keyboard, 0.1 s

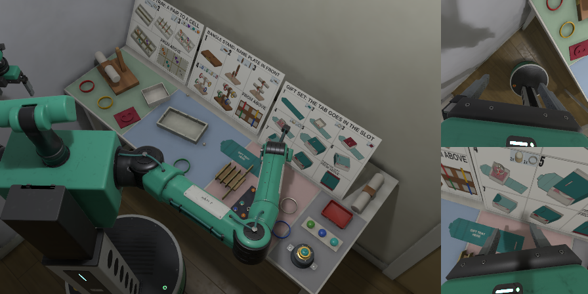R 215 1339 817, 18 85 49, 96 -5 -27, 66. L -776 1159 980, 0 100 0, 100 0 -2, 110. Base. Camera 1456, -1 85 53, 100 1 0

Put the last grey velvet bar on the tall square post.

R> d20 f1 s13 e2
